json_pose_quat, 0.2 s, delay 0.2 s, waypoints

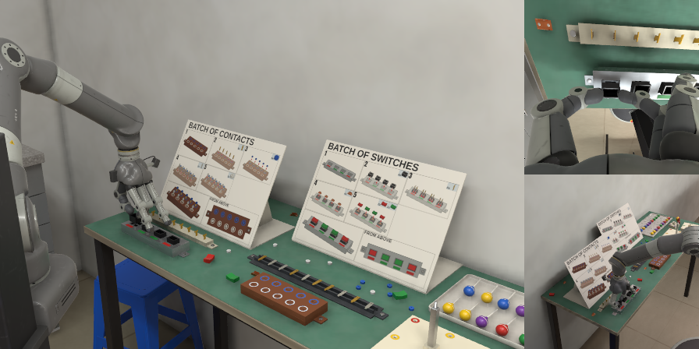R 607 -87 52, -2 -2 -100, -63 -78 3, 23, tips 0 -26 158, 30 112 168, 0 21 160, -30 111 167. Base. Camera -936 -588 760, 93 8 -35, 8 -100 -1
{"arm": {"position": [0.607, -0.087, 0.052], "rotation": [0.014, 0.942, -0.335, -0.005], "gripper": 0.023, "thumb": [0.000, -0.026, 0.158], "index": [0.030, 0.112, 0.168], "middle": [0.000, 0.021, 0.160], "ring": [-0.030, 0.111, 0.167]}, "base": [0.000, 0.000, 0.000]}

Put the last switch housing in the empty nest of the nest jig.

{"arm": {"position": [0.607, -0.088, 0.044], "gripper": 0.008, "thumb": [0.000, -0.024, 0.158], "index": [0.030, 0.117, 0.163], "middle": [0.000, 0.017, 0.159], "ring": [-0.030, 0.112, 0.167]}, "base": [0.000, 0.000, -0.001]}
